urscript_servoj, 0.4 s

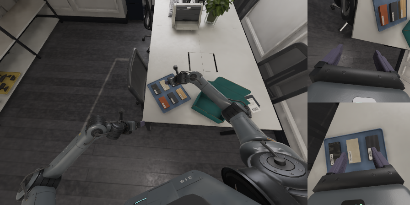R joints 29 39 -34 76 -42 -37 -114, 630 -327 106, 54 8 -84, 14 -99 0, 74. L joints 38 38 -61 120 -71 -37 -55, 370 47 173, 19 -41 -89, -38 -87 31, 94. Torso joints 496. Base. Camera 213 -20 854, 35 -13 -93, -35 -94 0
servoj([0.5127, 0.6793, -0.5909, 1.3243, -0.7340, -0.6408, -1.9929]) # right
rq_move(54) # right
servoj([0.6625, 0.6618, -1.0645, 2.0883, -1.2353, -0.6532, -0.9670]) # left
rq_move(0) # left
set_torso([0.496])
set_base([0.000, 0.000, 0.0000])

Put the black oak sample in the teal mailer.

servoj([0.6036, 0.6646, -0.6012, 1.0865, -0.7198, -0.5066, -2.1185]) # right
servoj([0.6620, 0.6626, -1.0645, 2.0888, -1.2354, -0.6525, -0.9672]) # left
set_base([0.000, 0.000, -0.0002])
